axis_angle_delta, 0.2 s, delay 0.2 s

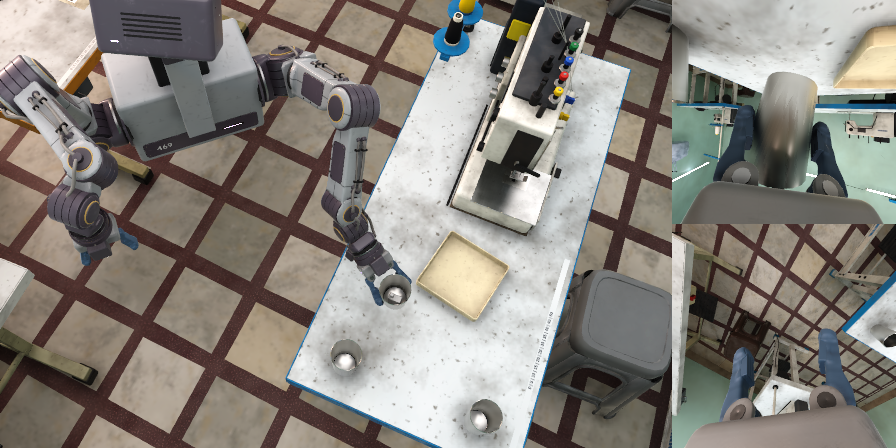R 355 -234 374, 0 0 -100, 0 100 0, 72. L 543 283 121, 77 28 -58, -23 96 16, 62. Camera 907 -31 1429, -39 18 -90, 37 93 2

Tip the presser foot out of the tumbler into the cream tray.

right position: 0.0 0.0 0.0; rotation: -0.97 0.21 0.12 0.1
left position: -1.0 12.3 -1.1; rotation: 0.73 0.63 -0.26 16.3; gripper: 5.2
